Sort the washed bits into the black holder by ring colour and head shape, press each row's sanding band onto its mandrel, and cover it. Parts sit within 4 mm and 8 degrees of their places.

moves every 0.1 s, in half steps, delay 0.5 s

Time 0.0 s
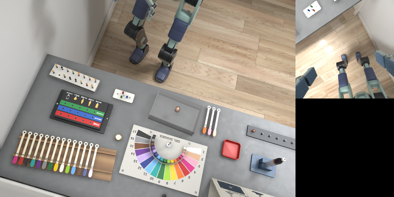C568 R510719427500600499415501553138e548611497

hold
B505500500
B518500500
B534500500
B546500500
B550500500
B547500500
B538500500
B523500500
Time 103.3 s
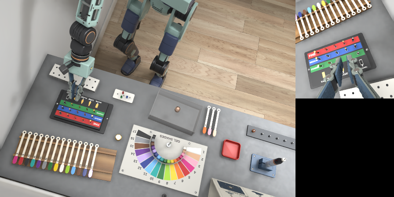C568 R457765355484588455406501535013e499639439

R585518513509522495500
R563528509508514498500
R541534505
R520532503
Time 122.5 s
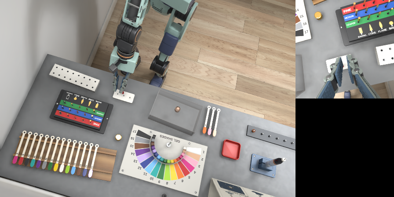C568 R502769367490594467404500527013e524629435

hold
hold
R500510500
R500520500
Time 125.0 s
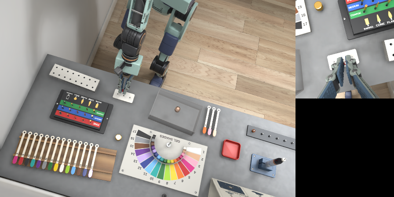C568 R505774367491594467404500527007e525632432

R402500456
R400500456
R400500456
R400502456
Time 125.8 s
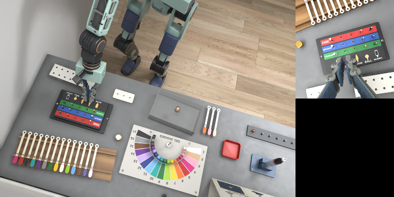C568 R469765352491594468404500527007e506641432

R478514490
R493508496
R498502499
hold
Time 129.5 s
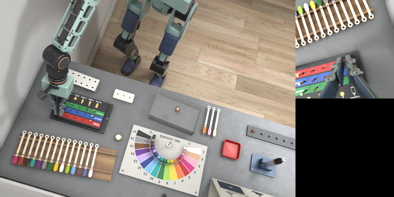C568 R442773340491594467404500527007e492662426

R500480500
R502456499
R509436502
R517428501500500500533
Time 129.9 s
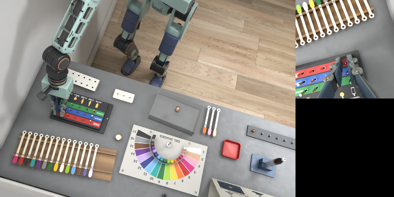C568 R442774340491594467404500527013e492663426

R538434501
R559452504
R580470504502502499500
R595484504504502499500
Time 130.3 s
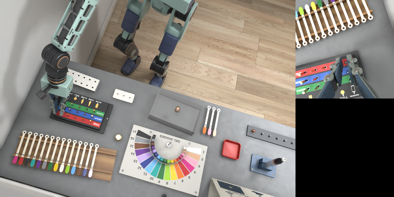C568 R443769340491594467404500527013e493660426

R603494503504502499500
R606500507
R606500507502502499500
R604500505504502499500
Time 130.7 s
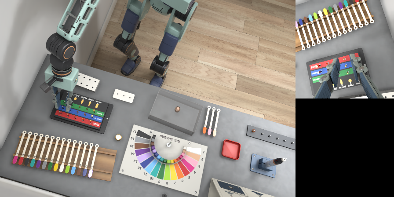C568 R451756341491594467404500527035e499649430

R603500503504502499500
R604500505501502498500e568480497
R604500505501504498500e566482499
R604500505504502499500
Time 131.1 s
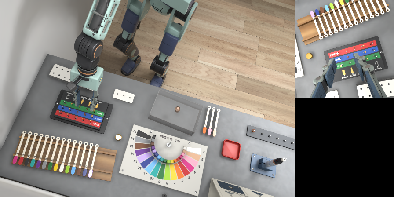C568 R473754342490595469404500529046e512639430

R602500506504502499500
R606500505
R606500505502502499500
R606500505504502499500
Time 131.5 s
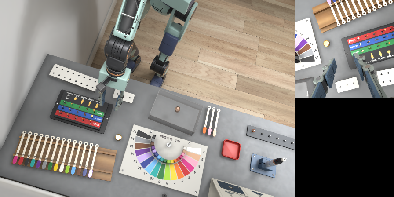C568 R496754343491595470405500531046e526634430

R604500505
R604502505502502499500
R604504505502502499500
R597508505504502499500
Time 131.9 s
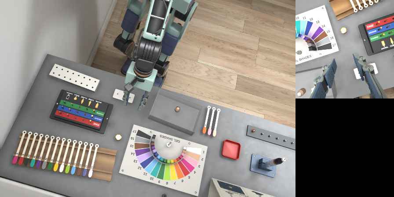C568 R519754345491596472405500532046e540631430

R578518504
R561526503
R535526500500502500500
R515520500
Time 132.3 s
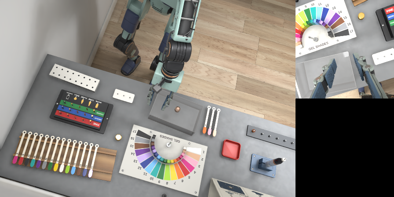C568 R542754346491596474406500534046e553630431

R502512501
hold
hold
R506514500
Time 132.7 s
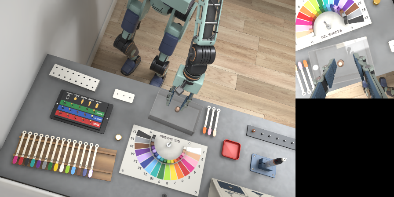C568 R560757347491597476406500535046e563633431

R513528500
R511538501
R504538501
R501530502
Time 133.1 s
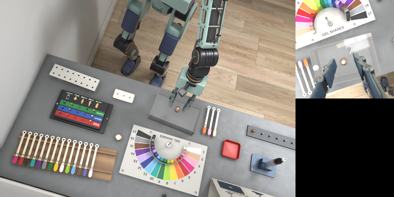C568 R562760347490597476407499536046e565634430

R501522502
R500510500
hold
R500504500500500500460
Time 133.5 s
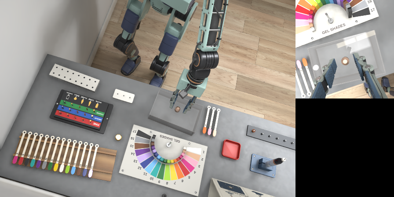C568 R564765347490597476407499536046e567637427

R500504500500500500460
R498502501500500500460
R496504501500500500460
hold
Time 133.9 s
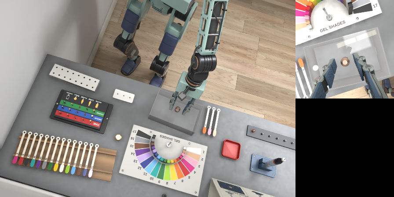C568 R564770347490597476407500536046e567639425

R502502499
R502498499
R502480499
R502456499
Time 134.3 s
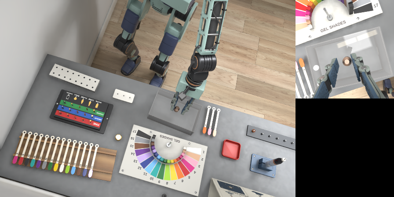C568 R564770347491597475407500536035e567639426

R499430498
R494416500
R481426499
R465448500
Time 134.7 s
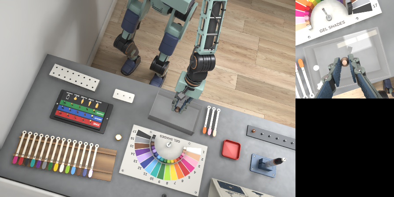C568 R564770348491597475407501536021e567639426

R443472498502498499500
R423490499
R406498498500498500500
R398500500498496501500
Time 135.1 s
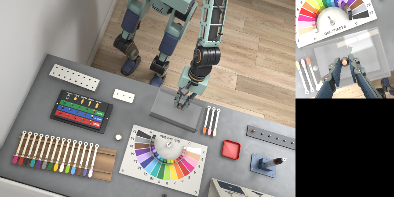C568 R563757348491597475406500535020e565632432

R394498500
R394500502501498502500
R396500499501498502500
R396502499500498500500
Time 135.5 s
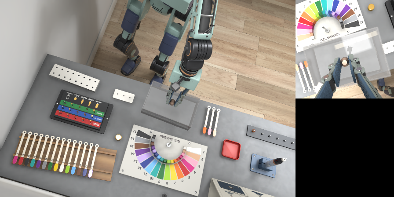C568 R551749347491597476406500535020e557629434

R394500500500498500500
R396500499500498500500
R394500500501498502500
R396500499498498501500
